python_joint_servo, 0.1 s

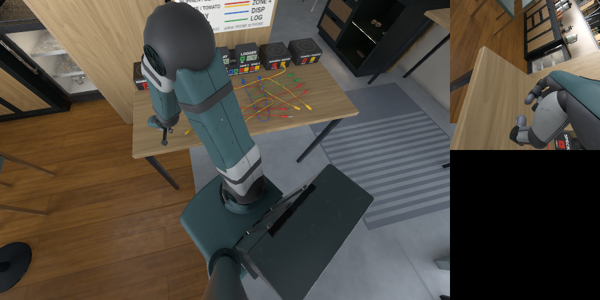R joints -5 21 135 -16 -28, 518 40 923, 14 -27 -95, 89 46 0, 13, tips 17 27 106, 17 67 107, 6 44 75. Torso joints 646. Base. Head -41 62. Camera -12 131 1579, 35 -31 -88, -66 -75 0
arm.servo_j([-0.093, 0.364, 2.354, -0.286, -0.496])
arm.gripper.move(0.013)
arm.move_thumb(0.017, 0.027, 0.106)
arm.move_index(0.017, 0.067, 0.107)
arm.move_middle(0.006, 0.044, 0.075)
torso.move(0.646)
base.move(0.000, 0.000, 0.000)
head.move(-0.722, 1.083)

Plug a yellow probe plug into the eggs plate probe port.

arm.servo_j([-0.051, 0.369, 2.356, -0.293, -0.494])
arm.move_index(0.017, 0.066, 0.107)
head.move(-0.721, 1.083)
